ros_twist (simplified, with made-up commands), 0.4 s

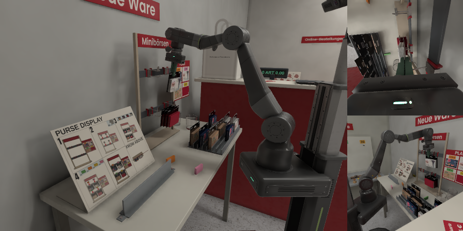R 517 -433 416, 15 -8 -99, 85 -49 17, 1. Base. Camera 534 813 524, -2 -96 -29, -100 2 1

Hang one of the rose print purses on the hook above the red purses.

twist: {linear: {x: 0.020, y: -0.012, z: -0.009}, angular: {x: 0.00, y: 0.00, z: 0.00}}
gripper: {position: 0.000}
cmd_vel: {linear: {x: 0.000, y: 0.000}, angular: {z: 0.000}}
